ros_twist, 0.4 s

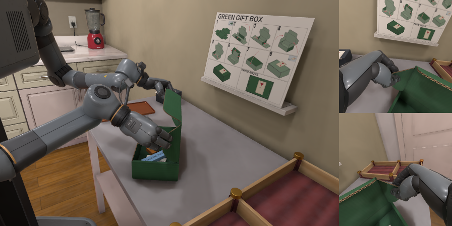R 568 -82 183, 62 40 -67, 56 -83 3, 0, tips 17 38 123, 24 52 123, 6 52 124, -13 42 57. L 586 203 184, 55 -47 -69, -67 -74 -3, 0, tips 16 -39 123, 24 -52 124, 6 -53 124, -14 -43 56. Base. Camera 559 -601 529, 2 89 -45, 100 0 4

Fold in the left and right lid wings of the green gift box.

right_twist: {linear: {x: -0.030, y: 0.037, z: -0.009}, angular: {x: 0.00, y: 0.01, z: -0.07}}
right_gripper: {position: 0.000}
right_thumb: {thumb_x: -0.009, thumb_y: -0.058, thumb_z: 0.023}
right_index: {index_x: 0.002, index_y: 0.026, index_z: 0.011}
right_middle: {middle_x: 0.000, middle_y: 0.035, middle_z: 0.018}
right_ring: {ring_x: 0.000, ring_y: -0.001, ring_z: 0.000}
left_twist: {linear: {x: -0.035, y: -0.032, z: -0.008}, angular: {x: 0.00, y: 0.01, z: 0.07}}
left_gripper: {position: 0.000}
left_thumb: {thumb_x: -0.011, thumb_y: 0.060, thumb_z: 0.025}
left_index: {index_x: 0.003, index_y: -0.037, index_z: 0.015}
left_middle: {middle_x: 0.000, middle_y: -0.032, middle_z: 0.016}
left_ring: {ring_x: 0.000, ring_y: 0.000, ring_z: 0.000}
cmd_vel: {linear: {x: 0.000, y: 0.000}, angular: {z: 0.000}}
